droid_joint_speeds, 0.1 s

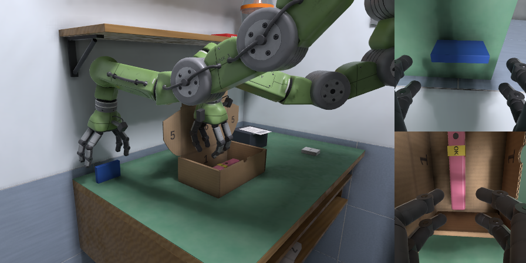R joints -43 -2 59 52 112 144 -18, 441 74 110, 10 -16 -98, -99 -1 -10, 38, tips 18 -27 146, 18 27 147, -18 27 146, -18 -27 146. L joints 7 42 10 45 148 104 53, 700 271 76, 19 1 -98, -5 100 0, 116, tips 18 65 147, 18 -67 147, -18 -62 147, -18 62 147. Torso joints 685. Base. Camera -45 675 366, 65 -72 -26, -74 -67 1

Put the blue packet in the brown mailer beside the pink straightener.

[0.00, 0.00, 0.00, 0.00, 0.00, 0.00, 0.00, 0.70, 0.000, 0.000, 0.000, 0.000, 0.000, 0.000, 0.000, 0.000, 0.000, 0.000, 0.000, 0.000, 0.00, 0.00, 0.00, 0.00, 0.00, 0.00, 0.00, 0.12, 0.000, 0.000, 0.000, 0.000, 0.000, 0.000, 0.000, 0.000, 0.000, 0.000, 0.000, 0.000, 0.000, 0.000, 0.000, 0.00]
